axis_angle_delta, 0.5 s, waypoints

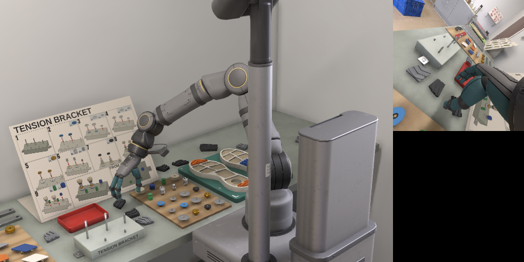R 411 235 64, 0 -1 -100, -1 100 -1, 56, tips 12 5 104, 18 74 106, 3 74 105. Base. Camera -881 987 844, 73 -58 -37, -63 -78 -4

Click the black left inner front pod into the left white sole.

position: -2.3 0.6 -5.1; rotation: -0.02 0.35 0.94 0.1; gripper: 5.6; thumb: 0.0 0.1 0.0; index: 0.0 0.0 0.0; middle: 0.0 0.0 0.0
base: 0.0 0.1 0.0
